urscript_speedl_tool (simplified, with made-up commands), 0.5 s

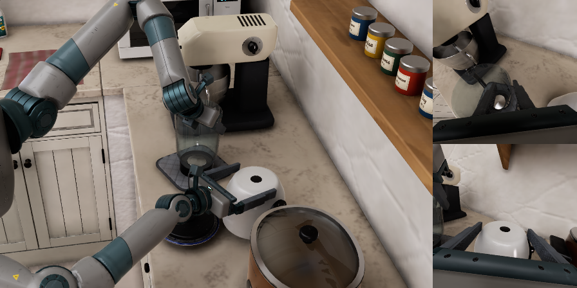R 120 978 1222, 76 15 63, 64 0 -77, 128. L 16 949 1430, 34 73 60, 83 7 -56, 46. Camera 1129, 1 58 82, 100 -2 0

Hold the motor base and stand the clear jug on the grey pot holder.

right: speedl(in_tool([0.038, 0.002, -0.051, 0.00, 0.00, 0.00]), a=5)
right: rq_move(0)
left: speedl(in_tool([0.001, 0.004, -0.070, 0.00, 0.00, 0.00]), a=5)
left: rq_move(164)
